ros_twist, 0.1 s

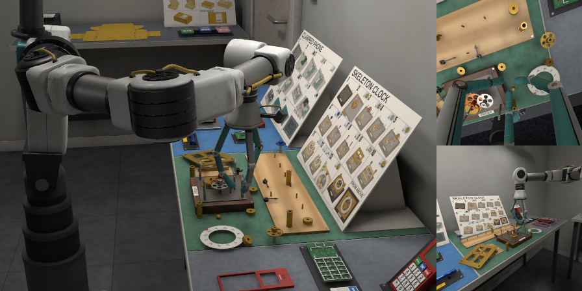R 456 -239 86, -2 0 -100, -79 -61 2, 24, tips 0 -18 199, 16 9 200, -16 9 200. Camera 178 -1413 683, 17 91 -38, 98 -19 -1

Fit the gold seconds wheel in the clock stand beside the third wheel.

twist: {linear: {x: 0.077, y: -0.218, z: -0.027}, angular: {x: 0.00, y: -0.09, z: 0.01}}
gripper: {position: 0.024}
thumb: {thumb_x: 0.000, thumb_y: 0.000, thumb_z: 0.000}
index: {index_x: 0.000, index_y: 0.000, index_z: 0.000}
middle: {middle_x: 0.000, middle_y: 0.000, middle_z: 0.000}
